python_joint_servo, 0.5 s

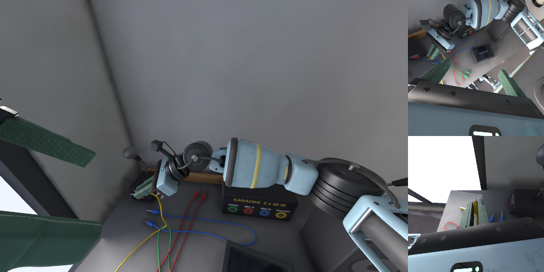R joints 110 10 -86 87 -69 41 -31, 466 184 1032, -10 82 -56, 99 13 1, 11. L joints 125 36 -31 132 -64 102 57, 282 114 1268, 33 -53 -78, -78 -62 9, 110. Torso joints 426. Base. Camera 195 0 1362, 88 0 -48, 0 -100 0
right.servo_j([1.923, 0.173, -1.507, 1.527, -1.210, 0.718, -0.548])
right.gripper.move(0.011)
left.servo_j([2.190, 0.633, -0.544, 2.311, -1.123, 1.779, 0.999])
left.gripper.move(0.110)
torso.move(0.426)
base.move(0.000, 0.000, 0.000)

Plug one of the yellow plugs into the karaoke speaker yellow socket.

right.servo_j([2.132, 0.211, -1.519, 1.571, -1.264, 0.645, -0.220])
right.gripper.move(0.000)
left.servo_j([2.193, 0.632, -0.544, 2.310, -1.122, 1.780, 1.000])
